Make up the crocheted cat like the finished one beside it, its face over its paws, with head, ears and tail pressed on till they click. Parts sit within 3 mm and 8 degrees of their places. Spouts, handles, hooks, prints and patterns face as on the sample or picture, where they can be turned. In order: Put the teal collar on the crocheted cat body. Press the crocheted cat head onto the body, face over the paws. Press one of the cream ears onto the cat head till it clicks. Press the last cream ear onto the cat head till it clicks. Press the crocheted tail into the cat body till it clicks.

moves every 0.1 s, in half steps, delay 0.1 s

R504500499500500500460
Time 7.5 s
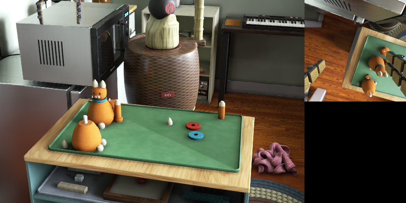C525 R408611679500600500599500513132e492503732

R516504491500502500460
R534512481500502500460
R558524467500504500500
R580534457500504500500
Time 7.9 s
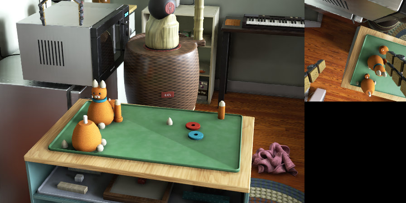C525 R412613677500600500599500512130e493503732

R594540449500504500460
R598540448500504500460
R596540447500504500465
R596542449500504498500
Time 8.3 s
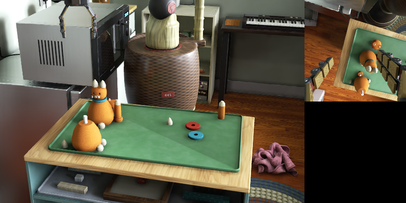C525 R430620667499600500600501509098e499503732

R596542447498504498500
R596540447498506498500
R598540448
R598540448500504498500
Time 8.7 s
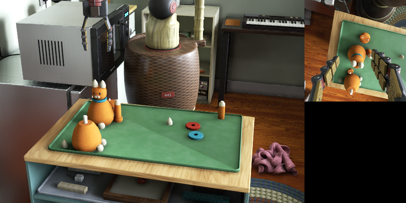C525 R448629657499600500600501505077e502503729

R598542448498504498500
R598544448498506498500
R596542447
R596542447500504498500
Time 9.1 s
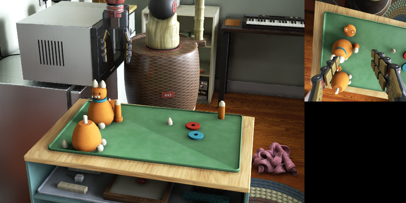C525 R468637647499600500600501502076e504505723

R596542447500504498500
R596542447498506498500
R596542447498506498500
R598542448
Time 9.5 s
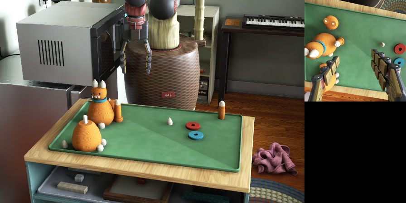C525 R487645637499600500600501499077e507508714

R598544448500504498500
R596542447498504498500
R596542447498506498500
R596542447
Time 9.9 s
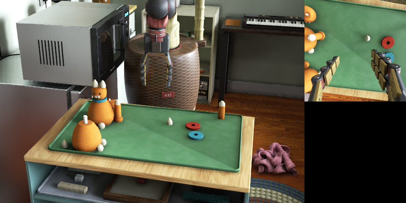C525 R506653627499600500600501496076e513513703

R596544447500504498500
R594546447498504498500
R592552449498506498500
R590558450
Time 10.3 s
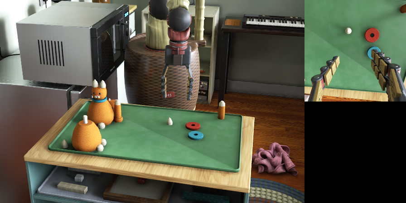C525 R525662617499600500600501493077e520520691

R580570457500504498500
R567580463498504500500
R545582473498506500500
R525570484498506498500
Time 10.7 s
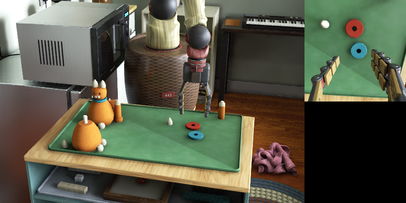C525 R540676609499600500599501489076e529530679

R507546493
R501522496
hold
hold
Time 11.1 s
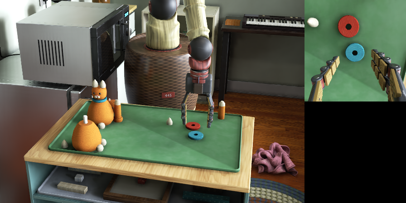C525 R541684608500600500599500487077e531536673

hold
hold
R503504496
R505506495
hold
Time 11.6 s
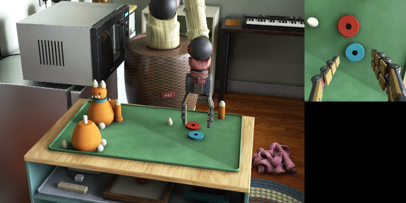C525 R541684608500600500599500487076e531536673

hold
hold
R500530502
R497558504
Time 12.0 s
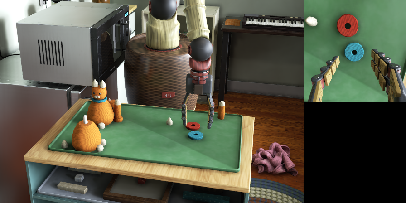C525 R542684607500600500599500487077e531537673

R497566506
R500546500
R502524498
hold
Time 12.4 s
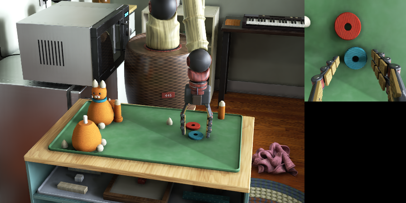C525 R541695608500600500599500487077e532543669

hold
hold
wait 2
R500502498500500500474
hold
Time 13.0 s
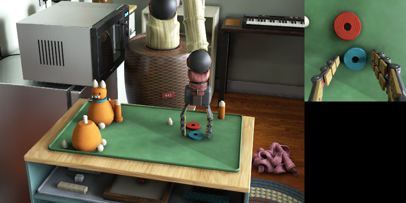C525 R541695608500600500599500487076e532543668

hold
hold
hold
hold
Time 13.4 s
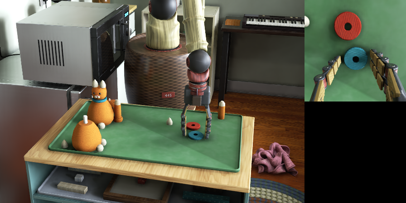C525 R541695608500600500599500487066e532543668

hold
hold
hold
hold
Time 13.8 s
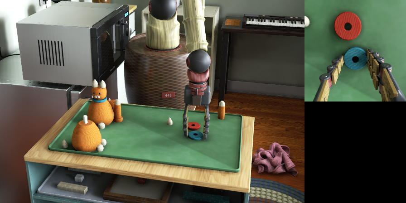C525 R541695608500600500599500487056e532543668

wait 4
R504502501
hold
hold
hold
R494482497
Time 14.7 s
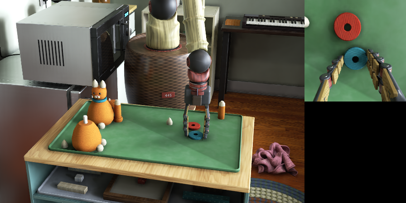C525 R541695609500600500599500487056e532543668

R481462493
R452446486500502502500
R422448481502506502500
R403452475502506500500
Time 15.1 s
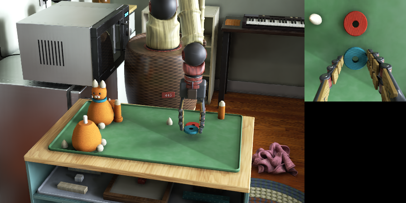C525 R534687607500600499599500486056e529539671

R399458475502506500500
R399464475500506502500
R399466475500508502500
R397466474500508502500
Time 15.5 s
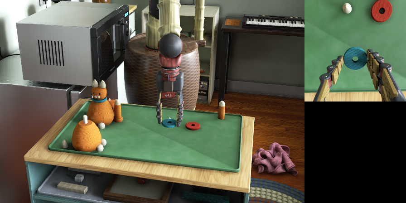C525 R513678602501600500598499482056e517535673

R397466474500506502500
R397466474500506502500
R397466474502506502500
R397466474502506502500
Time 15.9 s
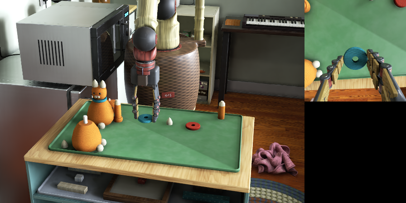C525 R491671598501600500597499477056e507533674

R397468474500506502500
R397468474500506502500
R397466474500506502500
R399466475500506502500
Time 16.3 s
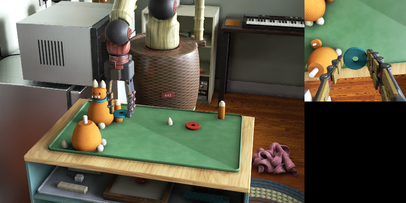C525 R470664593500600500596500473056e497534674

R404470478500506502500
R420476480500506502500
R442482484500506502500
R471490491
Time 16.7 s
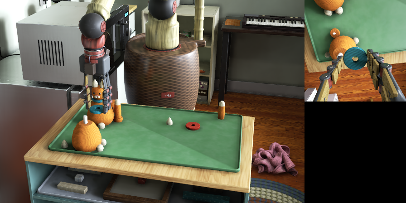C525 R451658589500600500595500469056e488536673

R492496497
hold
hold
R483512505
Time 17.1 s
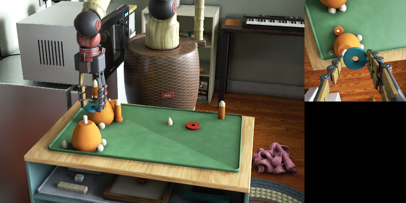C525 R449657588500600500595500468056e486537672

R463522512
R461530514
R472530509
R489526504
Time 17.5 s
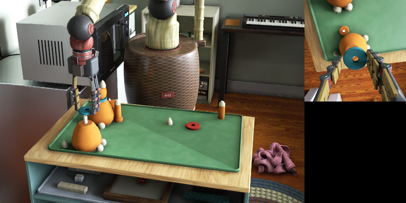C525 R442661590500600500595500468056e483539672

R500520502
R504516499
R502514498
R502510498
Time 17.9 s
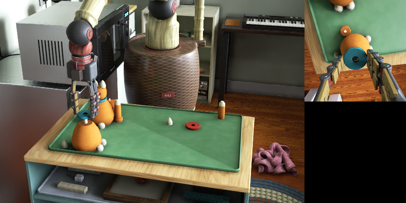C525 R441665591500600500595500468056e481540671

hold
hold
hold
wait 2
R502512498
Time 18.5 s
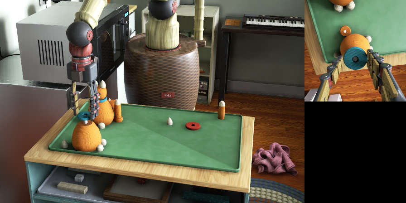C525 R441666591500600500595500468056e481541671

R502522498
R502526498
R502522498
R502516498
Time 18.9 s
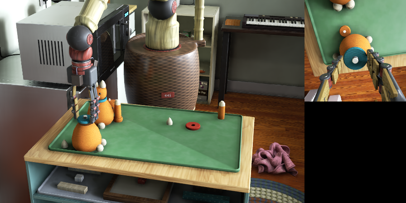C525 R441670591500600500595500468056e481543670

R502512500
hold
hold
hold
R504502499500502500520
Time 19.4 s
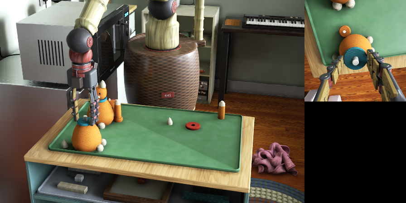C525 R441671591500600500595500468056e480544669

hold
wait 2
R502502498
hold
hold
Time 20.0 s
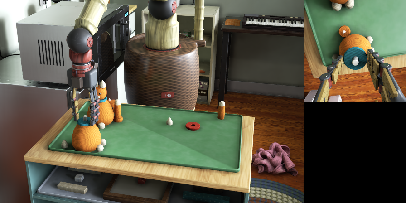C525 R441671591500600500595500467056e480544669

hold
hold
hold
hold
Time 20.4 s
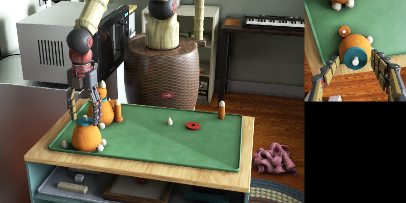C525 R441671591500600500595500467076e480544669

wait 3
R502478498
R504452501
R508420514500502500500
R512410535502504500500
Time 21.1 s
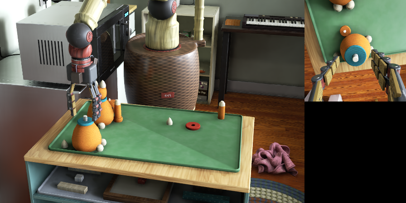C525 R441665591500600499594500467076e481541671

R516412560502508500500
R521430581502508500500
R526452596502508500500
R527468602502508500500
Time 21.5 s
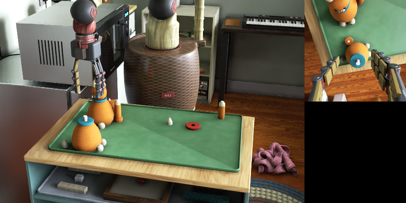C525 R444649605500600499593500463076e486528683

R529478606502508498500
R530484609502508498500
R530488611502508500500
R530490609502506500500
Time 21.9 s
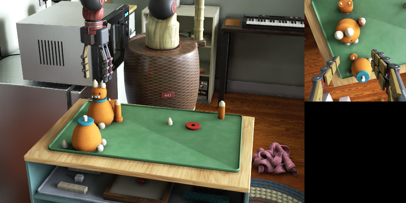C525 R449644627500600499591500458076e491516700

R530494609502506500500
R528504608504508499500
R527528602504508499500
R525552591502508498500
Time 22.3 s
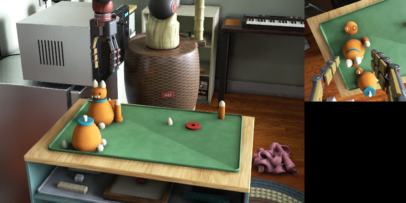C525 R455644649500600499588500453076e498509717

R521580570502508500500
R514596549502508500500
R510606526502508500500
R506606513502508500500
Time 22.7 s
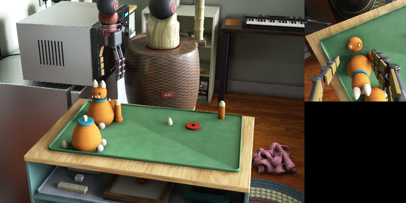C525 R458660663500600500586500448076e497510719

R505588505502506502500e447542440
R504566501500506502500e455534454
R504534499e468522474
R504514501500502500500
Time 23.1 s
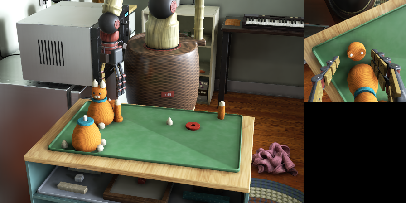C525 R458677664500600500583500444076e490517708

hold
hold
hold
hold
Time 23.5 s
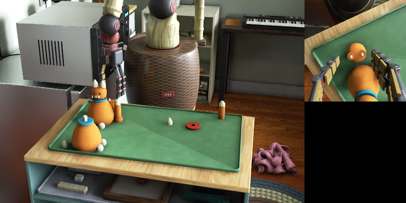C525 R458677664500600500583500444076e490518707

R503500496
R503498494
hold
hold
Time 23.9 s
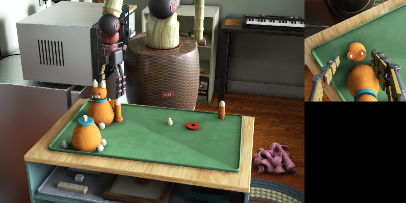C525 R458677663500600500583500444076e490518707

hold
R505524497
R507548497
R507568497
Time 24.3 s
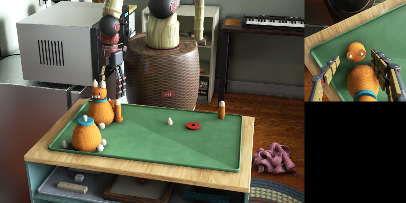C525 R458680663500600500583500444076e489519706

R505570497
R506558499
R504538499
R504518501
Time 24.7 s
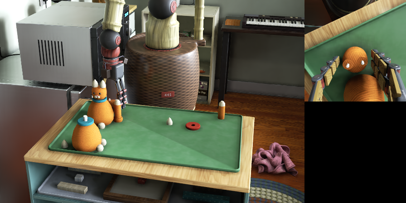C525 R459692663500600501583500444076e484527697

hold
hold
hold
R503500496500500500468
hold
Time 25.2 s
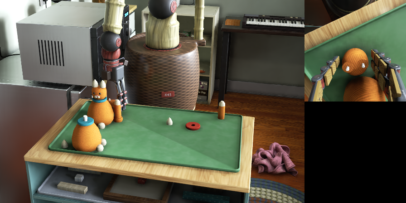C525 R459694663500600500583500444076e483528696

hold
R502500498
hold
hold
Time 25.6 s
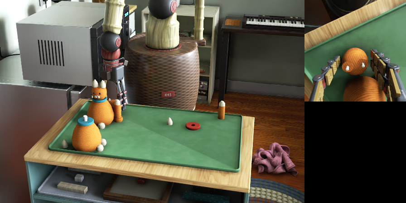C525 R459693663500600500583500444070e483528696

hold
hold
hold
hold
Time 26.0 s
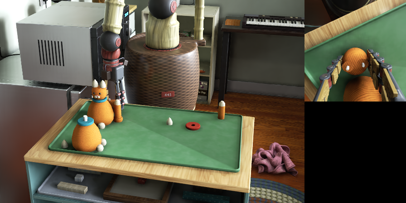C525 R459693663500600500583500444056e483528696

hold
hold
hold
hold
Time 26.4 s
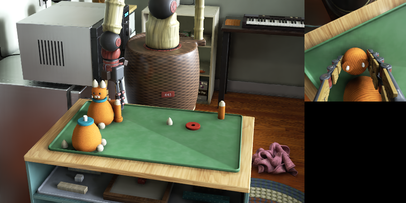C525 R459693663500600500583500444055e483528696

hold
R502502500
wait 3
R504478499
R504452499500498500500
R503418496500484502500
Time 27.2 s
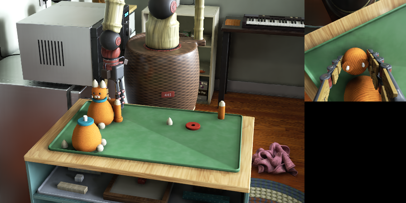C525 R459691663500600500583500444055e484528697

R502398498502470500500
R503386496502456500500
R501386492502448500500
R501388482502446500500
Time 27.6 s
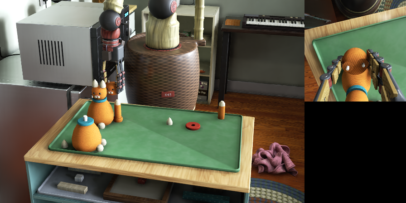C525 R459670664500600500594500465055e492516710

R497390469502446498500
R493400448502444498500
R486414429500444500500
R481438410500444500500
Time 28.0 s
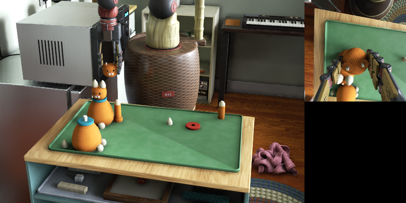C525 R458649657500600500600500503055e499508720

R479458397500446500500
R478478389500446500500
R477490385500446500500
R477500386498444500500
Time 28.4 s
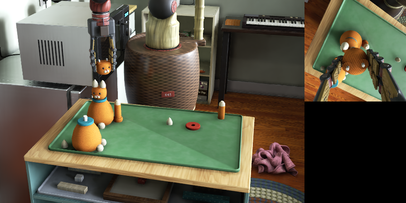C525 R453641636500600501592500540055e496510711

R477504386498446502500
R478510389498446502500
R480518391498446502500
R481540399498446500500
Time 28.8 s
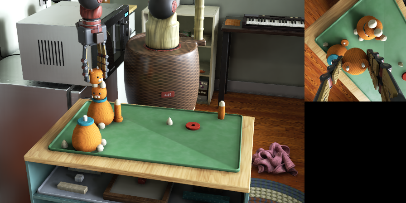C525 R447641614500600501570499572055e490518695

R484556414498446500500
R491566448498452500500
R496556477496460501500
R501534496496476501500
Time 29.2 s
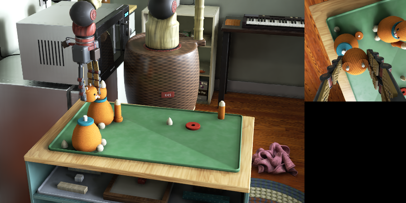C525 R444653599500600502540498592055e485530680

hold
hold
hold
hold
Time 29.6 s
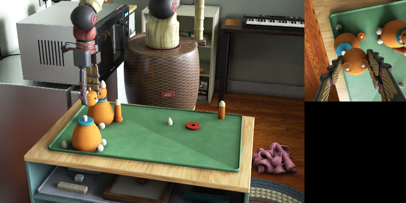C525 R444655599500600500533500594055e485531679

hold
R495512479
R488522461
R485530457
